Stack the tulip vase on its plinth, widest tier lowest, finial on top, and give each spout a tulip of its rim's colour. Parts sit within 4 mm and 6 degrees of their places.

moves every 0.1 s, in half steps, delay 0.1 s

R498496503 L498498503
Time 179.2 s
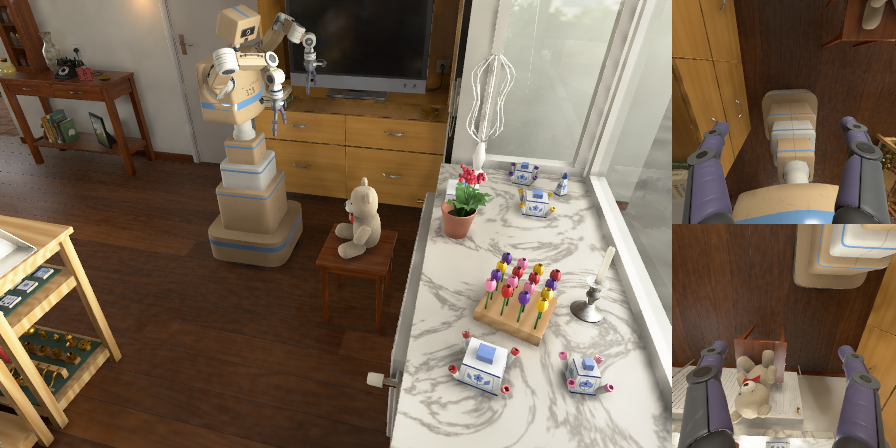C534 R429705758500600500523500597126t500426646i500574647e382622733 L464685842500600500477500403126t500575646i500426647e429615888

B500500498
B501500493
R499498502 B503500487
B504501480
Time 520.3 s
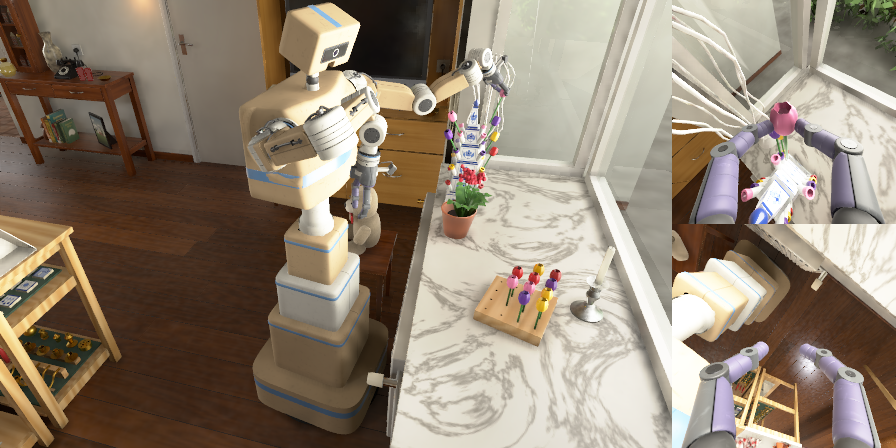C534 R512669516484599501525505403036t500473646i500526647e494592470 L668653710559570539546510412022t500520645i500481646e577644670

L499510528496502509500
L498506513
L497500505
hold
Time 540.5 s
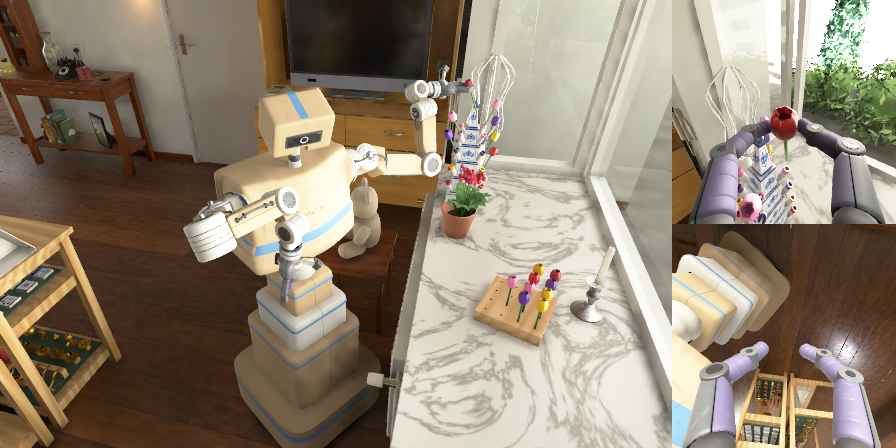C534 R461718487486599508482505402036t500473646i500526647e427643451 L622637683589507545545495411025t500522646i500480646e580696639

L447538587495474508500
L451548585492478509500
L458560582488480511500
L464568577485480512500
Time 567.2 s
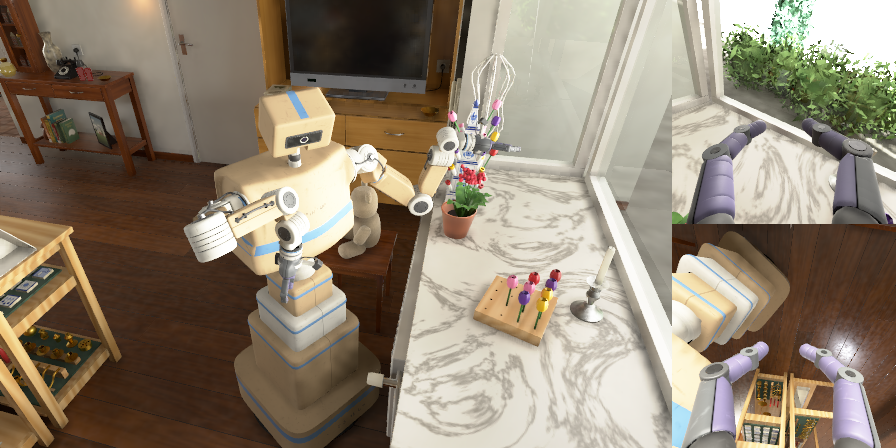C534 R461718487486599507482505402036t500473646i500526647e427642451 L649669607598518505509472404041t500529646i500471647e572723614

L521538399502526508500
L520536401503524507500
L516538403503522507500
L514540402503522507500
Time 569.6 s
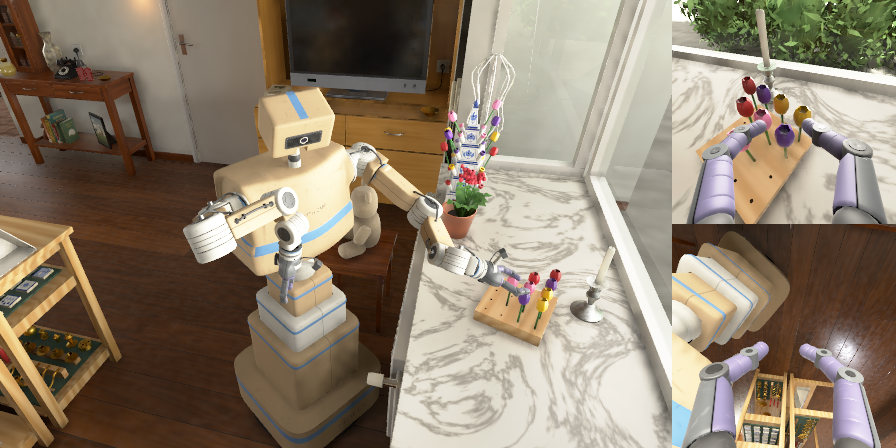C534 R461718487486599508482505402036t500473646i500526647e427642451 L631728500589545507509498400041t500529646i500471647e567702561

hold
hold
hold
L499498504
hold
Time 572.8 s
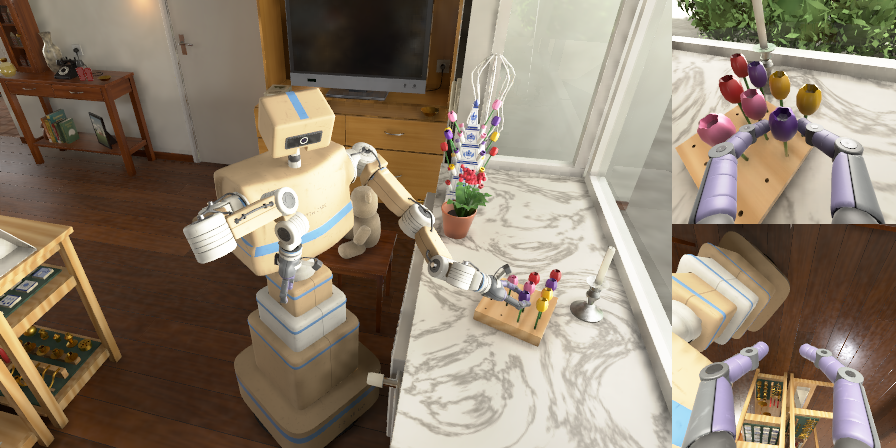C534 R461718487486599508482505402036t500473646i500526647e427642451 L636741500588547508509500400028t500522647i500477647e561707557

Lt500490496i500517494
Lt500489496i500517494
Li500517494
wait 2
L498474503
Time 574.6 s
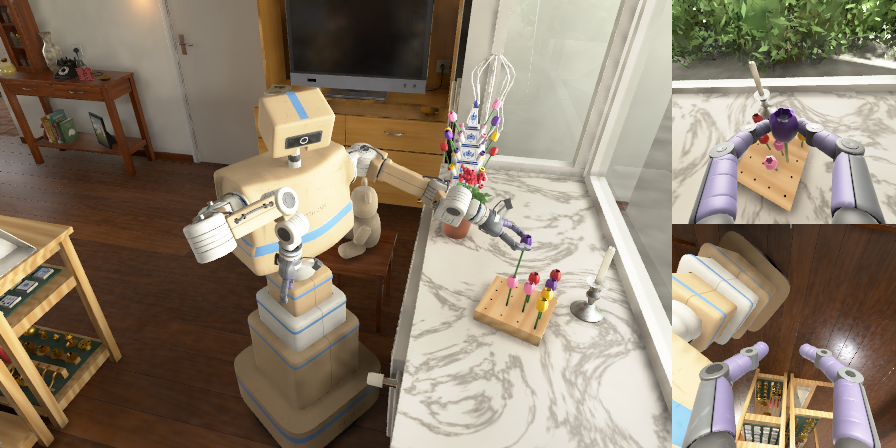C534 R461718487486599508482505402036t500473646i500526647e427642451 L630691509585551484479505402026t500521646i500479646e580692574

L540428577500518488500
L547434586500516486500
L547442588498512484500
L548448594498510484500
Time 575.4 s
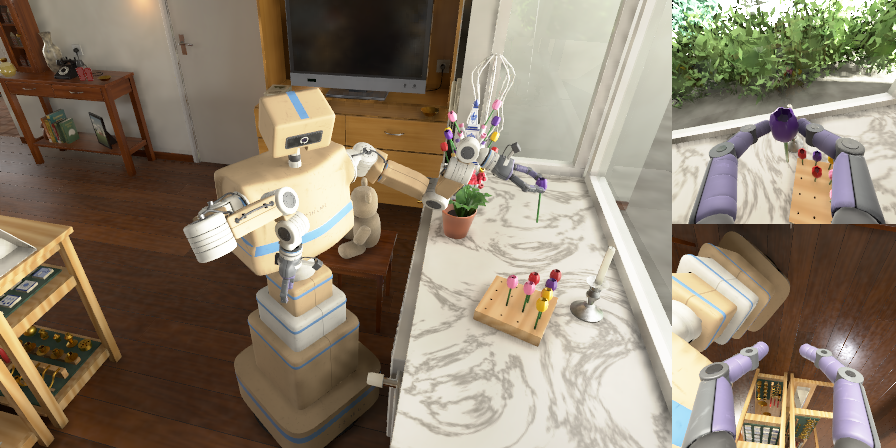C534 R461718487486599508482505402036t500473646i500526647e427642451 L648667545588535468463509408026t500521646i500479646e583702592

L526460603497494486500
L518462603496490488500
L513462607498488489500
L508460608499486490500
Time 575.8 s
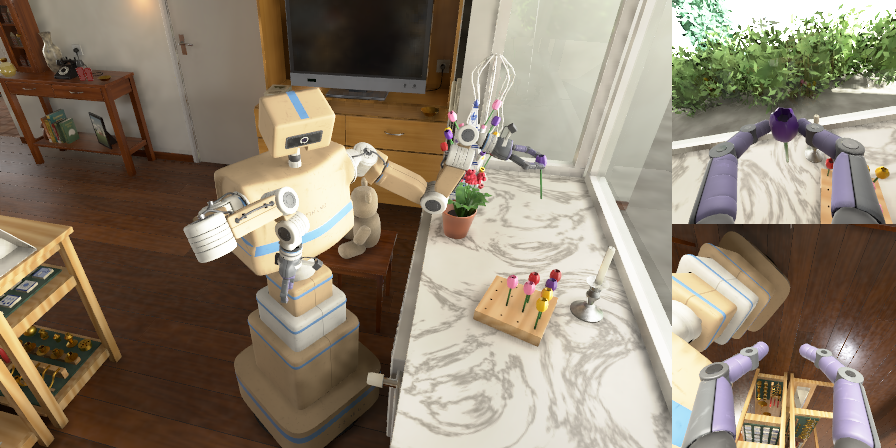C534 R461718487486599508482505402036t500473646i500526647e427642451 L654659568592526470467509406026t500521646i500479646e582706592

L500460605498484492500
L493460608498480492500
L487464607499480494500
L482462608499478494500
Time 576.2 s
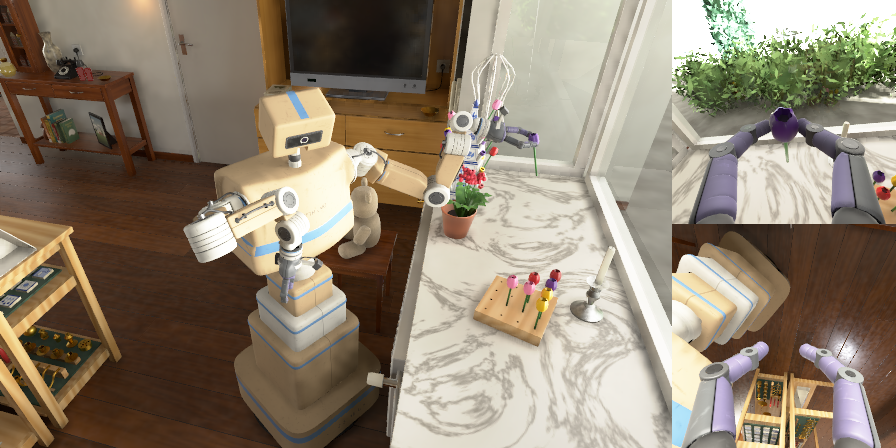C534 R461718487486599508482505402036t500473646i500526647e427642451 L654652590596520481479510403026t500521646i500479646e584704600

L478462606499476494500
L475464603501476496500
L471466606499476497500
L471468603499474497500
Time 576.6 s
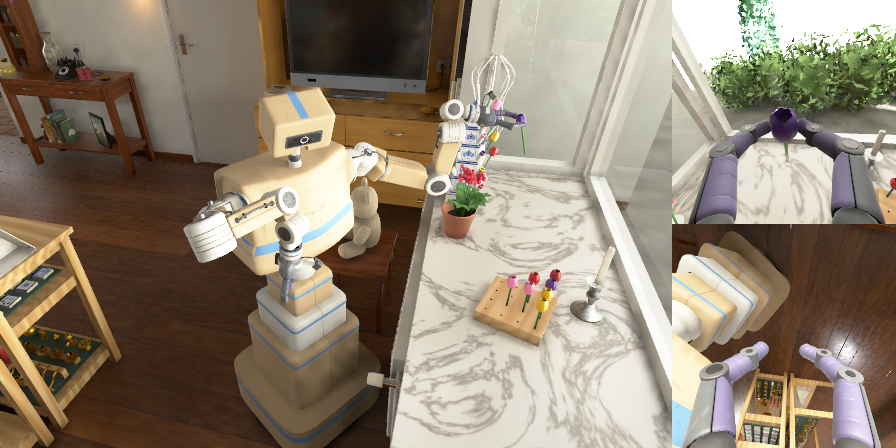C534 R461718487486599508482505402036t500473646i500526647e427642451 L650644613599516497496510401026t500521646i500479646e586700614

L468466603499472497500
L466468602499472497500
L462468605499472497500
L462470602498470499500
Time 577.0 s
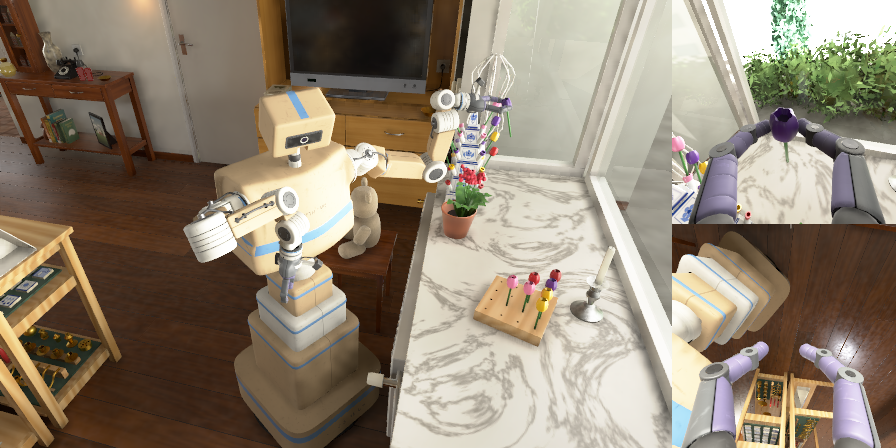C534 R461718487486599508482505402036t500473646i500526647e427642451 L644638636598514517515509402026t500521646i500479646e584695629

L459472602498470499500
L456474603498470499500
L456476600498470499500
L453476601497468501500
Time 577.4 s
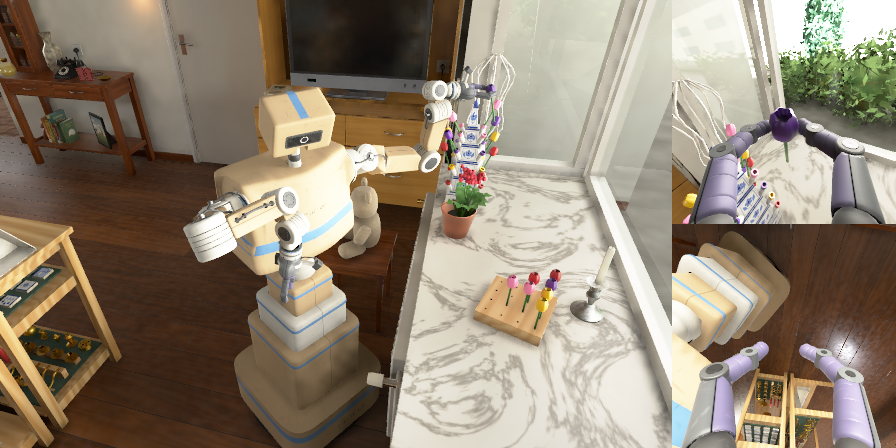C534 R461718487486599508482505402036t500473646i500526647e427643451 L636633658592514537536508407026t500521646i500479646e580691642

L453480601497466501500
L451486600497466501500
L450490601496466499500
L450496601494466498500
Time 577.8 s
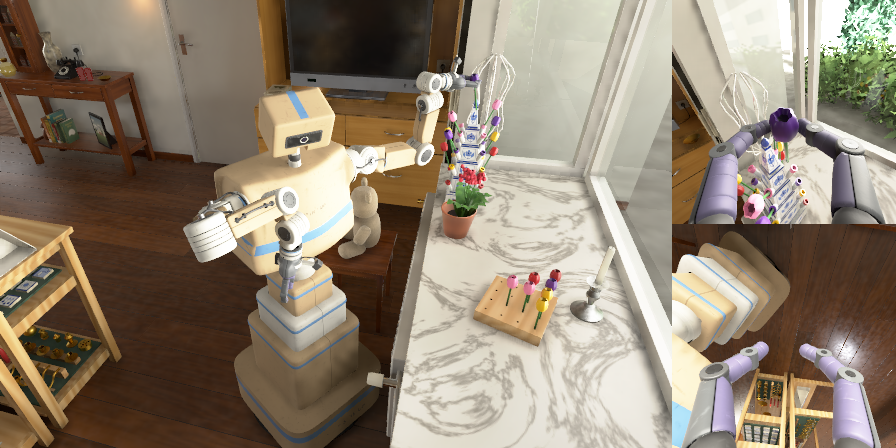C534 R461718487486599508482505402036t500473646i500526647e427643451 L626630680581516557557506418026t500521646i500479646e575688650

L449504600491466499500
L447514599488468500500
L449526596485470497500
L456542593480472494500
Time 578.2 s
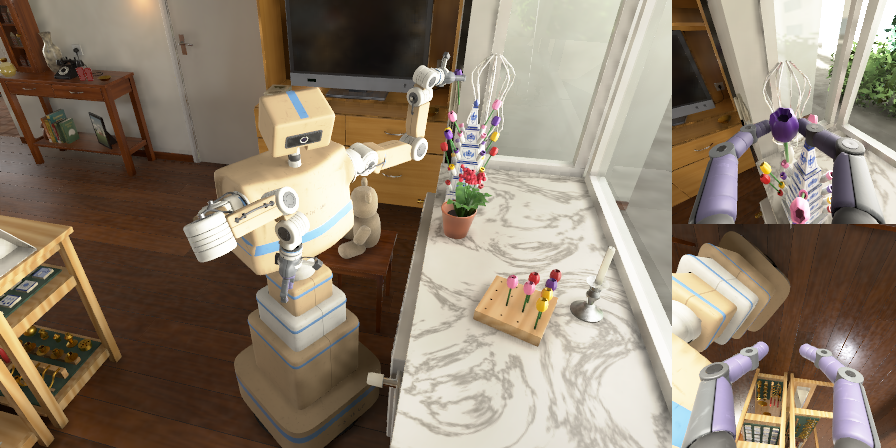C534 R461718487486599508482505402036t500473646i500526647e427643451 L616633702566520573574501433026t500521646i500479646e570687656

L464556591476478494500
L479566582471486493500
L494574575467494492500
L507576569462502492500
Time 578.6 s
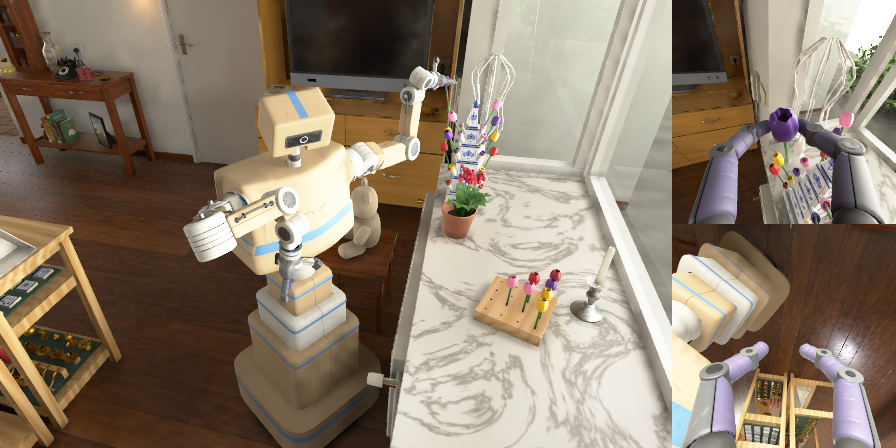C534 R461718487486599508482505402036t500473646i500526647e427643451 L610646720557532576582486445026t500521646i500479646e564690661

L519576563462506492500
L527574554464510493500
L530570549464512496500
L533564541468512498500
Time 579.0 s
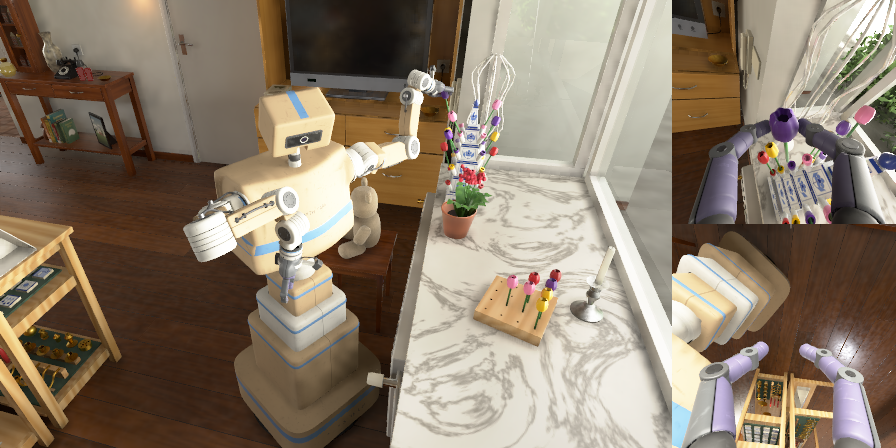C534 R461718487486599508482505402036t500473646i500526647e427643451 L615663733562548562578467447026t500521646i500479646e564690662

L531554530477510499500
L523542515484508499500
L514530507490504501500e506498494
L506514502
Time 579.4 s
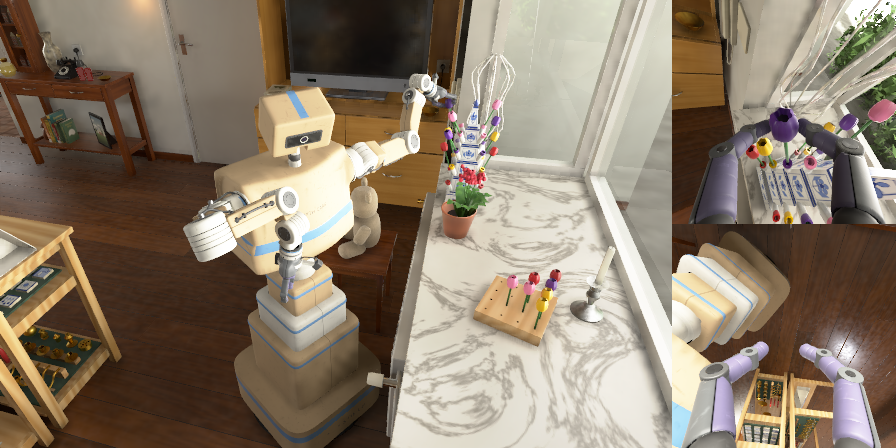C534 R461718487486599508482505402036t500473646i500526647e427643450 L621675738566557548574457448026t500521646i500479646e564686663

L500504500
L497498501500500500500
hold
hold
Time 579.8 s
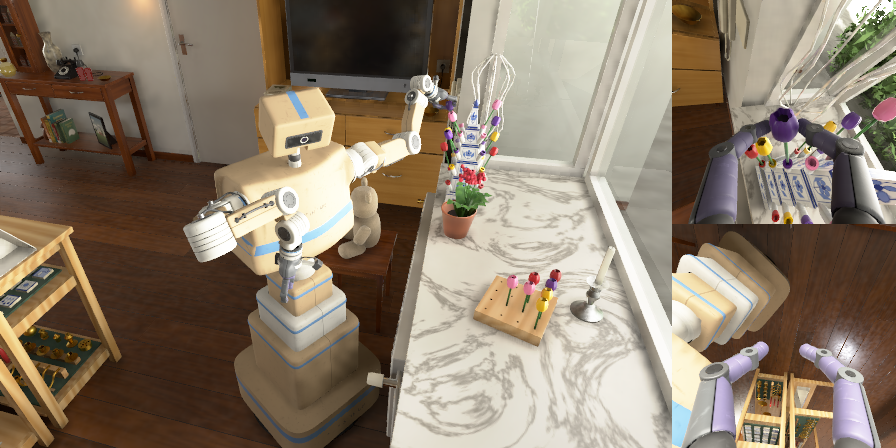C534 R461718487486599508482505402036t500473646i500526647e427643451 L622677738566558548574457449026t500521646i500479646e565686662

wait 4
L495496497
hold
L497498498
hold
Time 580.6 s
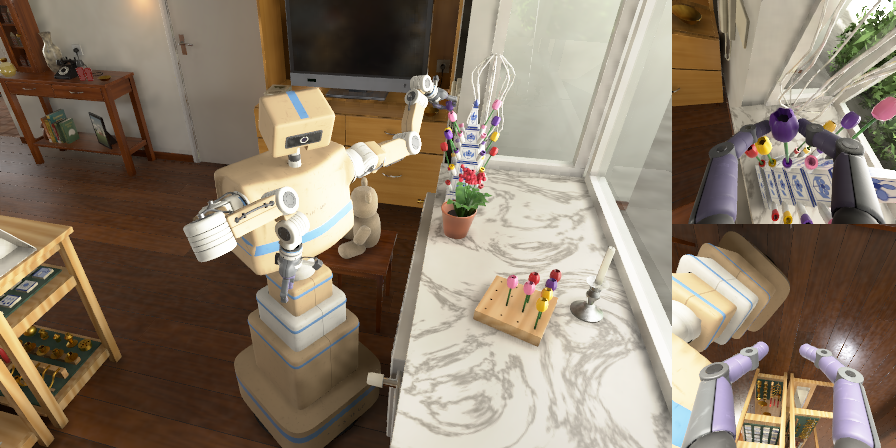C534 R461718487486599508482505402036t500473646i500526647e427643451 L622677738566558548574457449026t500521646i500479646e565686662

hold
L499508497
L504520493
L505524492
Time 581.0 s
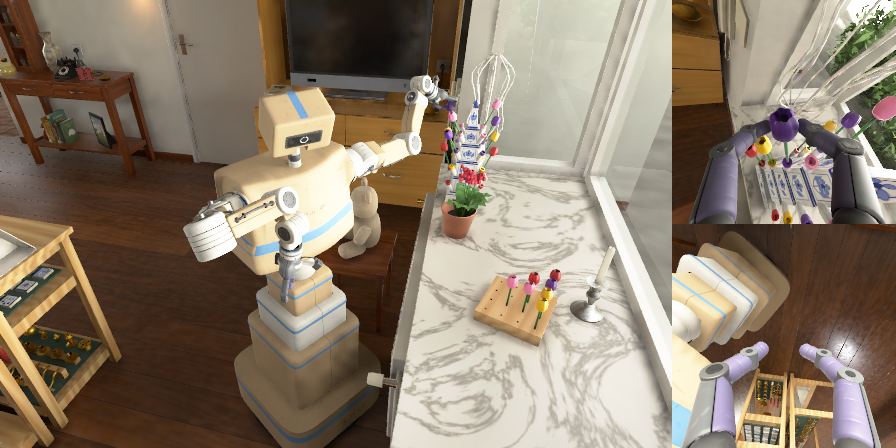C534 R461718487486599508482505402036t500473646i500526647e427643451 L622678737566558548575457449026t500521646i500479646e565687661

L505524489
L504524486500502500500
L504526486
L503524488
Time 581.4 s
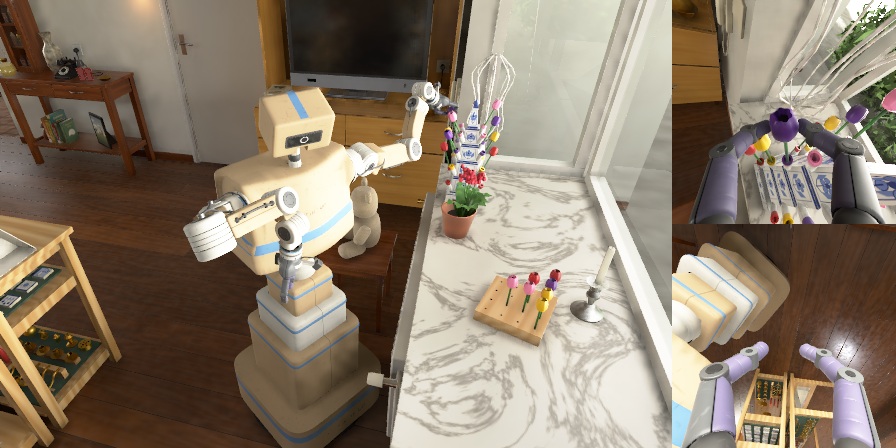C534 R461718487486599508482505402036t500473646i500526647e427643451 L624684735566558548574458448026t500521646i500479646e565693659

L503522488
L502512494
L499502497
hold
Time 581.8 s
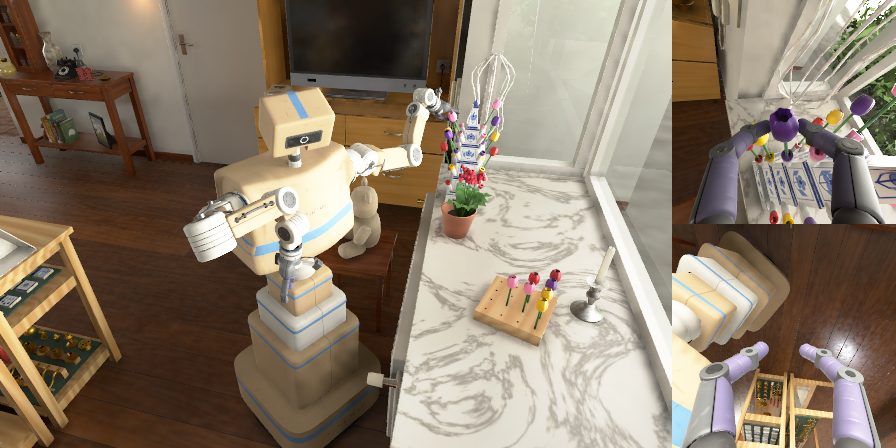C534 R461718487486599508482505402036t500473646i500526647e427643451 L626689733566558547574458448026t500521646i500479646e566697657

hold
Lt500492498i500513496
Lt500497499i500504499
Lt500501500i500499500
Lt500503500i500497500
Lt500505500i500495500
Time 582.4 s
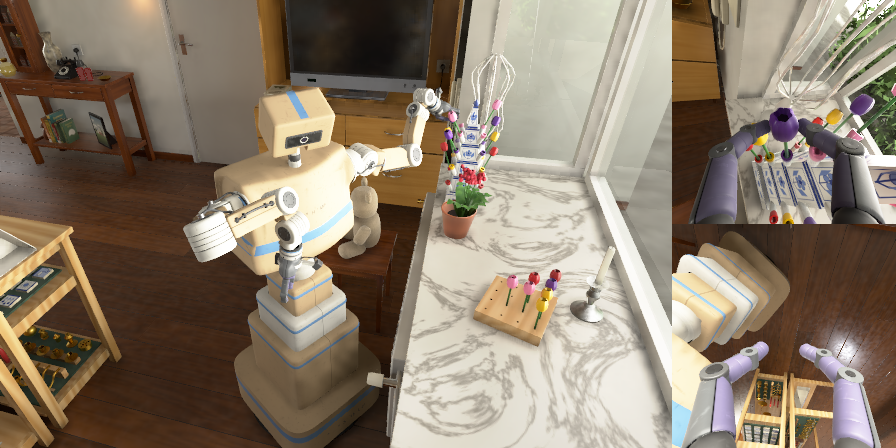C534 R461718487486599508482505402036t500473646i500526647e427643451 L626689733566558547574457448028t500522646i500478647e566697657

Lt500507500i500493500
Lt500505500i500495500
hold
hold
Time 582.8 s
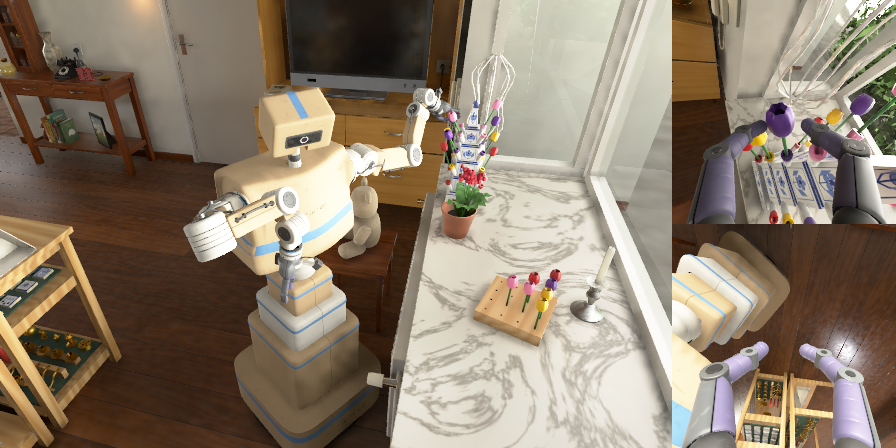C534 R461718487486599508482505402036t500473646i500526647e427643451 L626689732566558547574458448041t500529646i500472647e566697657

hold
L484476499
L472456499
L467444495
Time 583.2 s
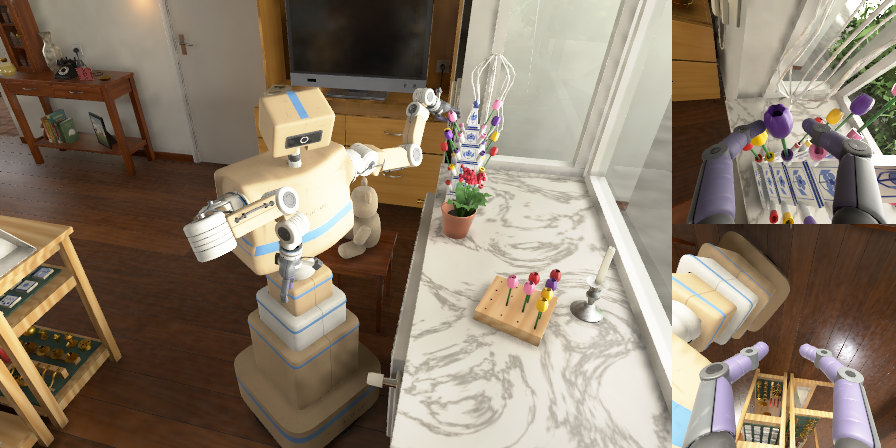C534 R461718487486599508482505402036t500473646i500526647e427643451 L625687732566558547574457448042t500530646i500471647e566696657

L466442490501498498500
L470432473507494497500
L473424454512492496500
L481418435519492493500
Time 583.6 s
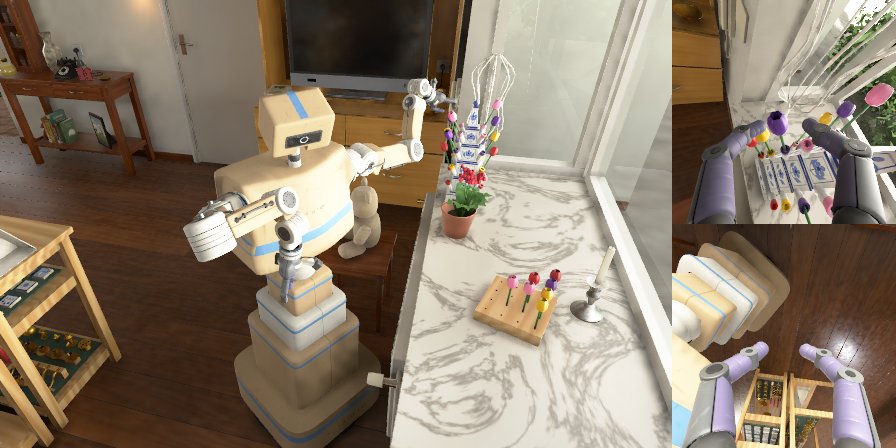C534 R461718487486599507482505402036t500473646i500526647e427643451 L618675730566556550575458449042t500530646i500471647e567692658

L487420425524494492500
L497426414528498490500
L503432408531504489500
L510444404531510489500
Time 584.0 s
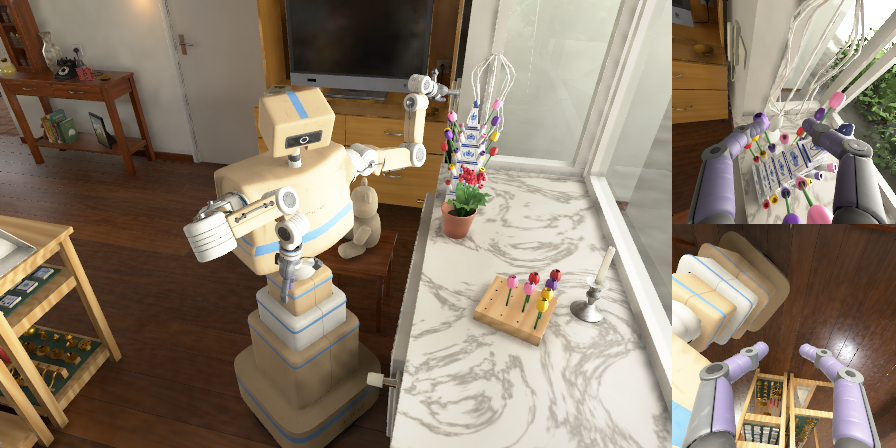C534 R461718487486599507482505402036t500473646i500526647e427643451 L616659714566543561575463445042t500530646i500471647e569696654

L518454399532516488500
L524470394529520488500
L528484396525522488500e517540449
L529498394521526490500e517542442
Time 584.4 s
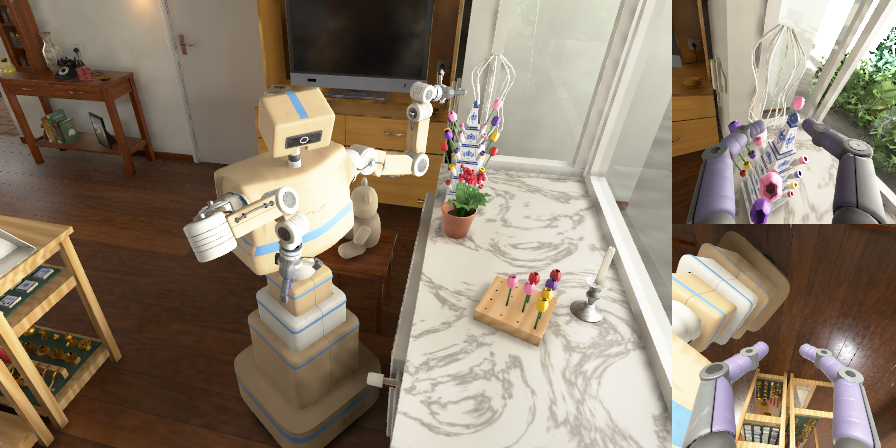C534 R461718487486599507482505402036t500473646i500526647e427643451 L620649694575523562566471431042t500530646i500471647e571702648

L531506391517528492500e513546437
L533514392512528493500
L531520394506530494500
L528526396502530497500
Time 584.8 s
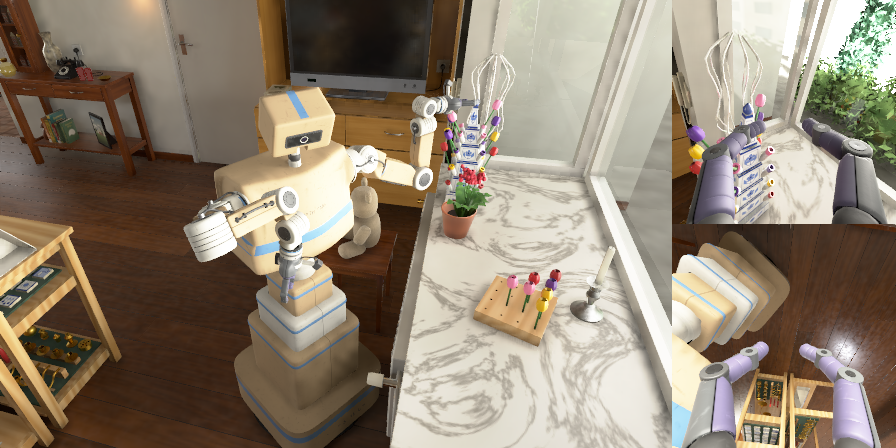C534 R461718487486599507482505402036t500473646i500526647e427642451 L627650671586511550551477417042t500530646i500471647e574711637

L527530398501528498500
L527532398500528500500
L525534399500528500500
L524536401499528502500
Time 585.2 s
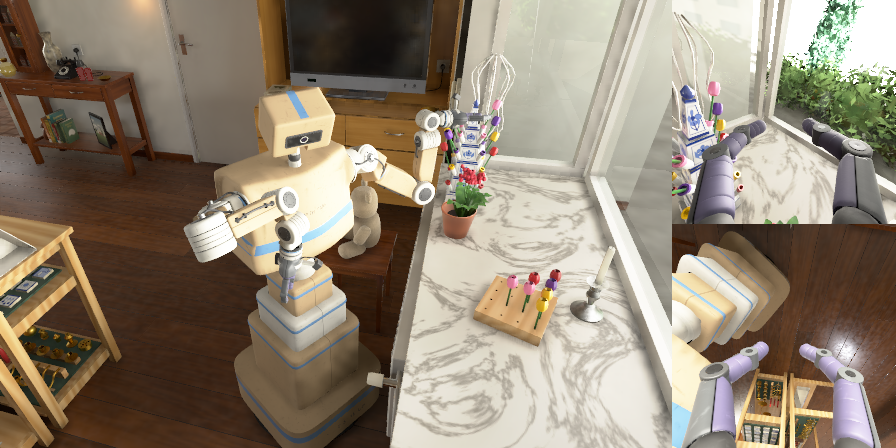C534 R461718487486599507482505402036t500473646i500526647e427642451 L634657649594509532533478408042t500530646i500471647e574718623

L523538400498528503500
L520540401497526505500
L518542399497526505500
L516542403498526506500
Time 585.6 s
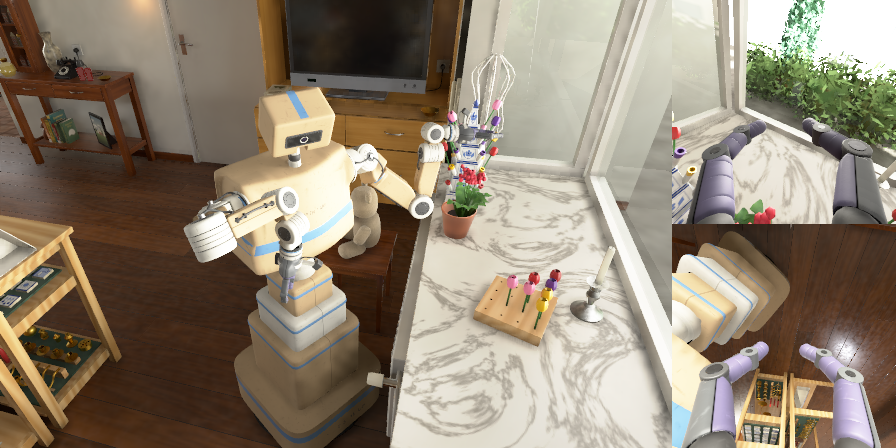C534 R461718487486599507482505402036t500473646i500526647e427642451 L639666627599511513515477404042t500530646i500471647e571724609

L513542403498524506500
L513544401500524507500
L512546402500524507500
L508546400501524506500
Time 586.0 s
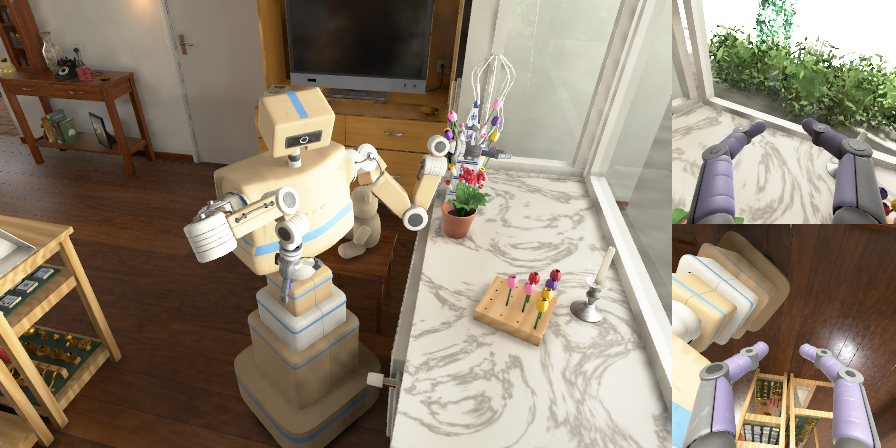C534 R461718487486599507482505402036t500473646i500526647e427642451 L643675606599516495499476403042t500530646i500471647e565729598

L503546401501522506500
L499546403503522507500
L496548404506522506500
L493548402506520506500
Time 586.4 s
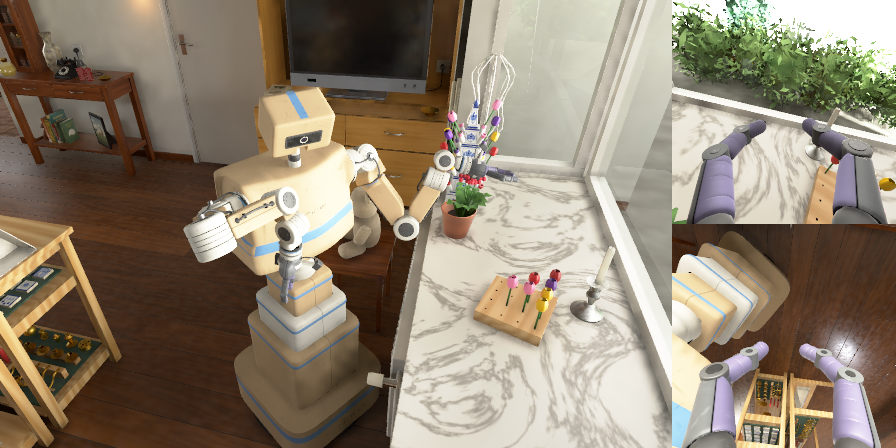C534 R461718487486599508482505402036t500473646i500526647e427642451 L644686584596521480485477404042t500530646i500471647e557733588

L487548403507518504500
L482550404507518504500
L476548405508516503500
L472550405511514502500e540492610
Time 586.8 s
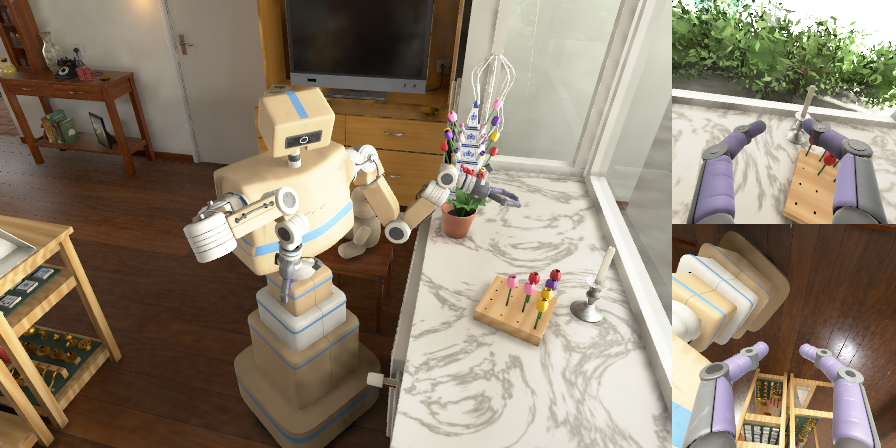C534 R461718487486599508482505402036t500473646i500526647e427642451 L642697563591526468472481406042t500530646i500471647e552738592

L466554406512514500500e556470597
L461554407512514500500e562454558
L458554410512512500500e558450517
L460556416512510500500e545462479
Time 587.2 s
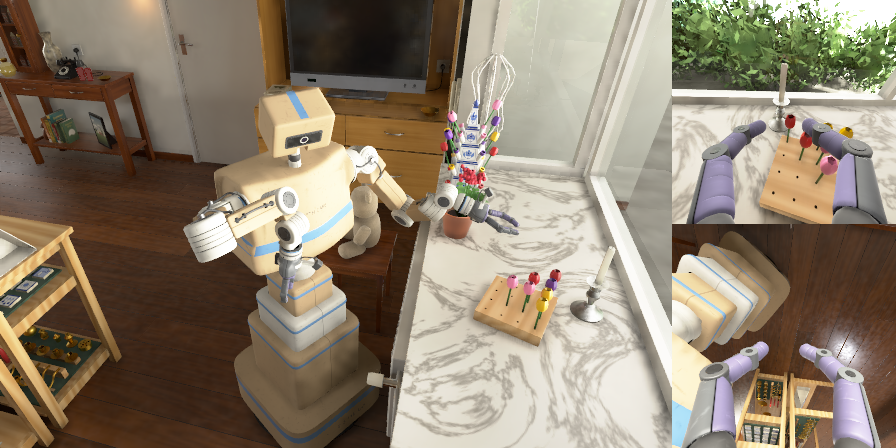C534 R461718487486599508482505402036t500473646i500526647e427642451 L636709543588529462464488408042t500530646i500471647e563732613

L458558422513508499500e522480455
L464554435513506499500e503498452
L472548448510506499500e489510459
L483538467e487514477
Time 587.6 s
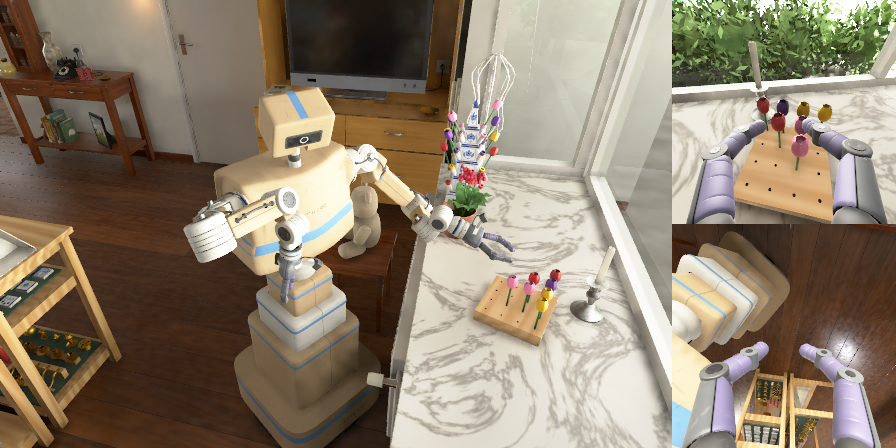C534 R461718487486599507482505402036t500473646i500526647e427642451 L629722527586532460459497409042t500530646i500471647e569726606

L492528480503502499500
L496514492
L497504498
L497498501
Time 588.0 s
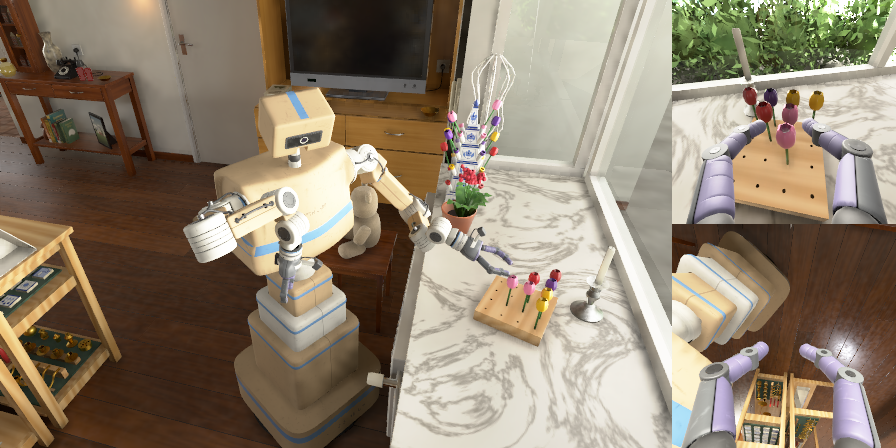C534 R461718487486599508482505402036t500473646i500526647e427642451 L628729522585533460457500410042t500530646i500471647e567728603

hold
hold
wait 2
L504516498
L512536493502500501500
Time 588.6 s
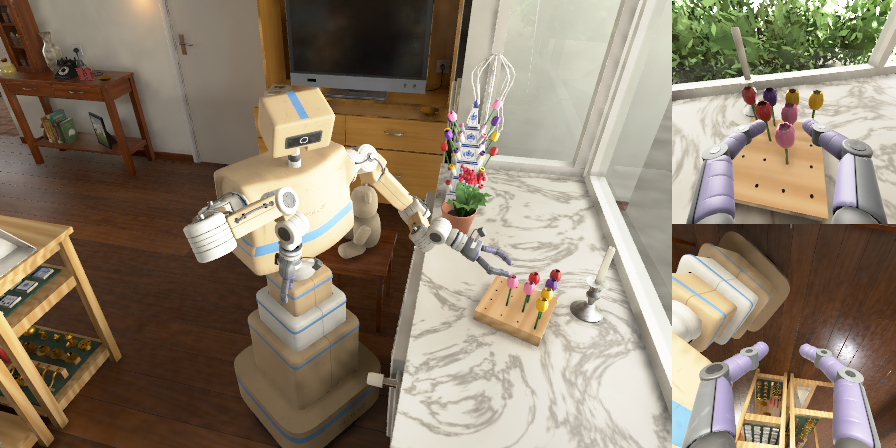C534 R461718487486599508482505402036t500473646i500526647e427642451 L628729522585533459457499410042t500530646i500471647e567728603

L514542493
L513538494
L509534497
L507526497
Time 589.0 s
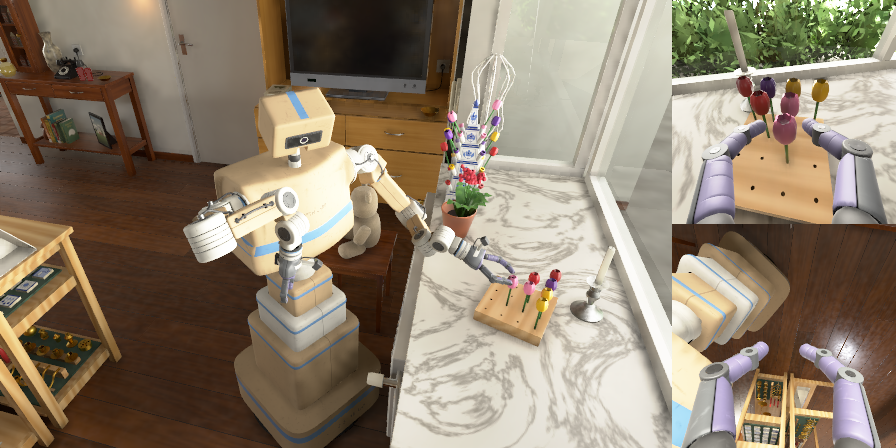C534 R461718487486599508482505402036t500473646i500526647e427642451 L631737520585534460457500410042t500530646i500471647e564731604

L504514498
hold
hold
hold
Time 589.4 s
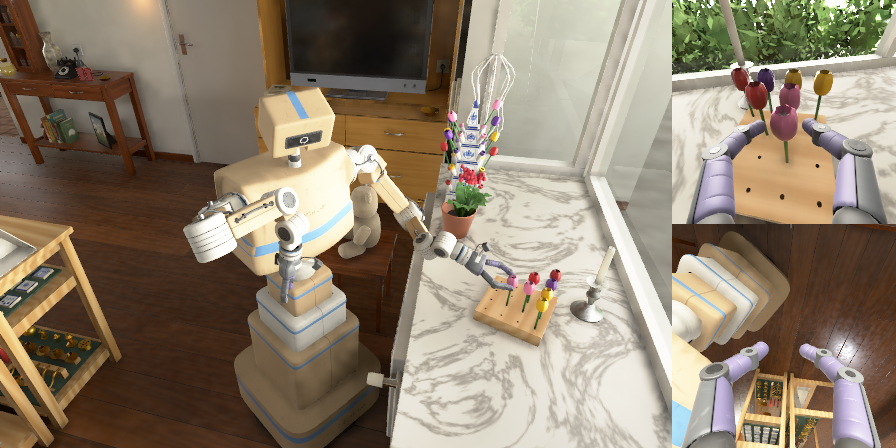C534 R461718487486599508482505402036t500473646i500526647e427642451 L632742519585534460457500410042t500530646i500471647e563732603

Lt500495500i500505500
hold
Li500505500
Lt500495500i500505500
Lt500495500i500505500
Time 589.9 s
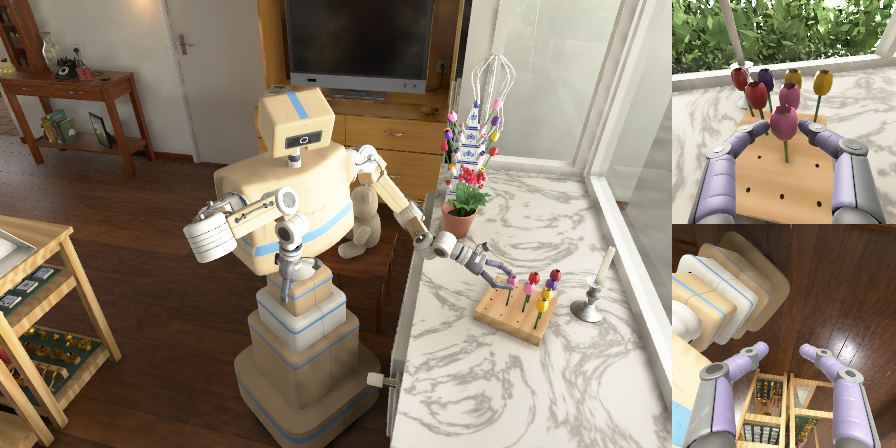C534 R461718487486599508482505402036t500473646i500526647e427642451 L632742519585534460457500410032t500525646i500476647e563732604

Li500505500
Lt500499500i500503499
Lt500495498i500509497
Lt500491497i500515495
